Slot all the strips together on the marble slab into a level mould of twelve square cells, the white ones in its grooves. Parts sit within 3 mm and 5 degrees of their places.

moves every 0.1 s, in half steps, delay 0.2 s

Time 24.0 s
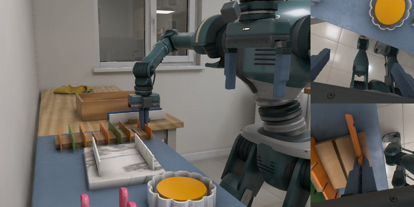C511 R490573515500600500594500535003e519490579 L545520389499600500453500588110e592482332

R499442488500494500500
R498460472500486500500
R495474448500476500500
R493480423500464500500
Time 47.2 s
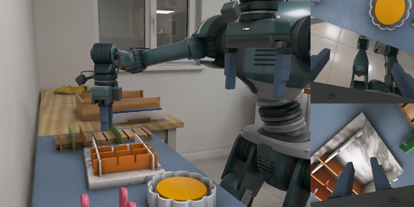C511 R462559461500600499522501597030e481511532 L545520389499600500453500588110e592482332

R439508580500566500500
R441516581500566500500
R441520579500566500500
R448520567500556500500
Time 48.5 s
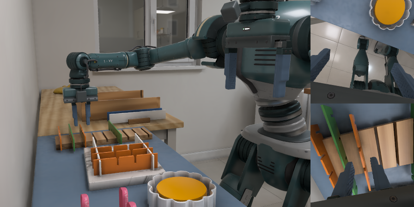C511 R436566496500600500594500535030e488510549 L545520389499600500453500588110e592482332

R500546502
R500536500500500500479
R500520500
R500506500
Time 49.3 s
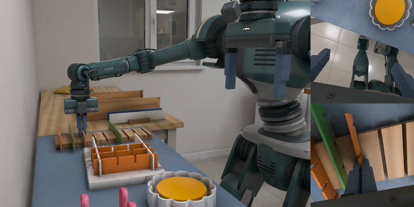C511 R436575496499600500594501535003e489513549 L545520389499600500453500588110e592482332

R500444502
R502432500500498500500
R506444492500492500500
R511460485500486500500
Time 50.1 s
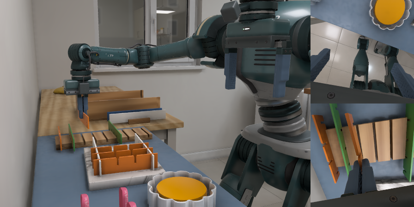C511 R440558491500600500587500550003e488508549 L545520389499600500453500588110e592482332

R556496435500434500500
R556500435500434498500
R556502435500432498500e484502467
R556504433500432500500
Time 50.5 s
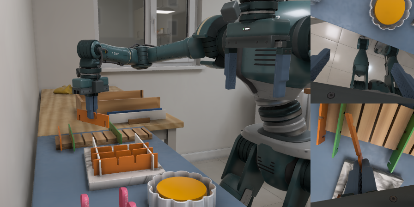C511 R452556478499600500554500584003e485509543 L545520389499600500453500588110e592482332

R556506433500434500500
R554508437500436498500
R547508445498444498500
R539510452498452500500
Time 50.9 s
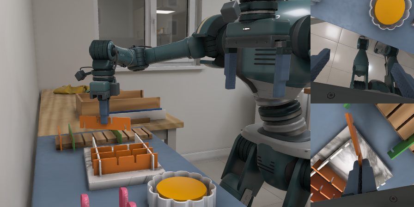C511 R464557463500600500506500600003e481511534 L545520389499600500453500588110e592482332

R528508468500468500500
R515504481500482500500
R506502492500492500500
hold
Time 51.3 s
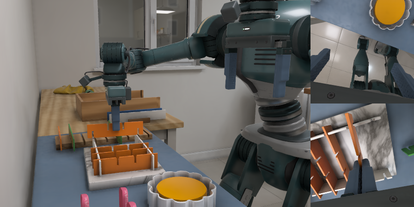C511 R472559455500600500476500597003e480512529 L545520389499600500453500588110e592482332

R500500500500500500500
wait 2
R502506500
R502510500498500500500
R502516502
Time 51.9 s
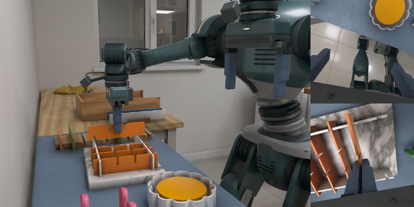C511 R472559454500600500472500596003e480512528 L545520389499600500453500588110e592482332

R500518502
R500522500
R500524498
R500522500
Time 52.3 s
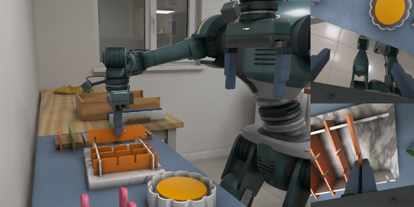C511 R473563454500600499472501596003e480514529 L545520389499600500453500588110e592482332

R500520500
R500522500
R500524500
R500520500
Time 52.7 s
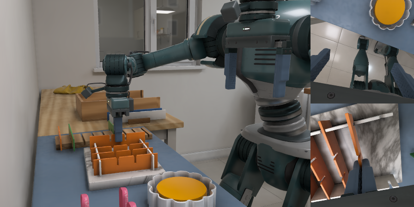C511 R473568454500600499472501596003e481516529 L545520389499600500453500588110e592482332

R500514500
R500508500
hold
hold
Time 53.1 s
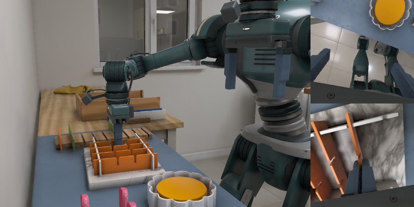C511 R473572454500600499472501596003e481517529 L545520389499600500453500588110e592482332

R500504500500500500513
hold
hold
hold
R500494500
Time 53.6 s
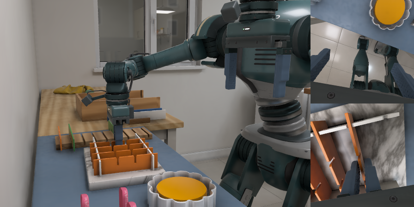C511 R473572454500600499472501596016e481517529 L545520389499600500453500588110e592482332

R500484500
R500472500
R500460500
R496456504500504500514
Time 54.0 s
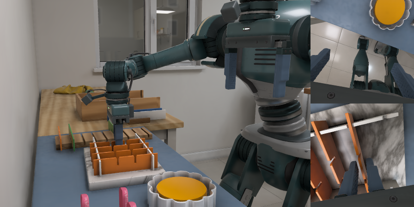C511 R473571454500600499472501596016e481517529 L545520389499600500453500588110e592482332

R487466509500510500500
R473476516500520500500
R456482529500534500500
R439486540500548500500
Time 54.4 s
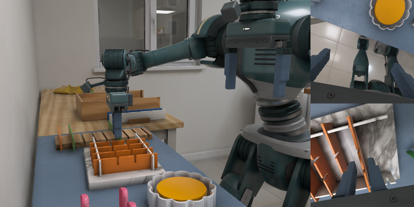C511 R472562455500600499475501597025e480513530 L545520389499600500453500588110e592482332

R425492548500560500500
R417496553500566500500
R417498555500566500500
R417500555500566500500
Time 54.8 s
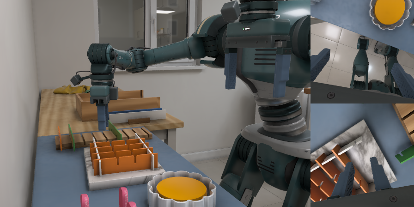C511 R459559463500600499510501599030e482511534 L545520389499600500453500588110e592482332

R417506555502568500500
R417512555502566500500
R417518553500566500500
R423522549500562500500
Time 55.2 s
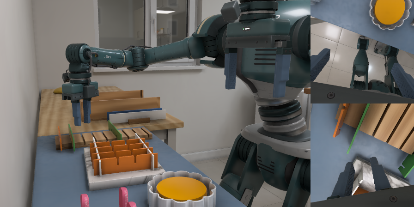C511 R438560477500600500563500577030e482510536 L545520389499600500453500588110e592482332

R433522542500552500500
R450518531500538502500
R469514520502526502500
R483508511502514502500
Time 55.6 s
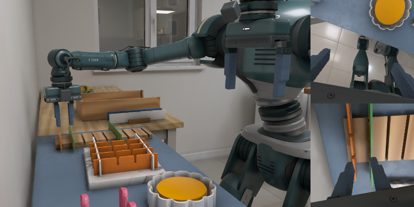C511 R422564487501600500590499543030e481510532 L545520389499600500453500588110e592482332

R494504504
R498502500500500500500
hold
hold
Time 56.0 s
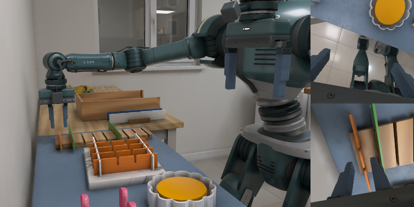C511 R418566490500600500594500535030e480511531 L545520389499600500453500588110e592482332

R500520500500500500491
R500540500
R500546500
R498536500500500502479
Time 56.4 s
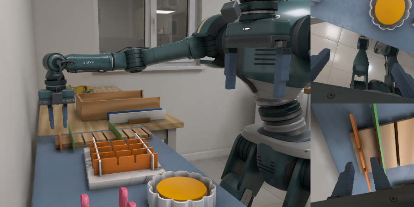C511 R418568490500600500594500535029e480511531 L545520389499600500453500588110e592482332

R500520500
hold
hold
R500496500
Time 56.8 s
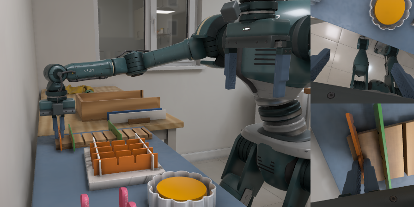C511 R418575490500600500594500535003e481514530 L545520389499600500453500588110e592482332

R500484500
R500466500
R500446500
R502434500
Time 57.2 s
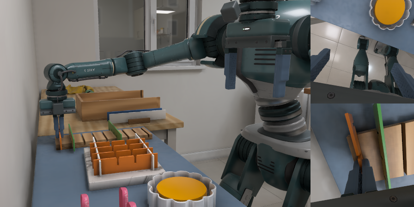C511 R418573490499600500594501535003e481513531 L545520389499600500453500588110e592482332

R508442496500494498500
R516458493500484498500
R533470484500472500500
R549478477500458500500
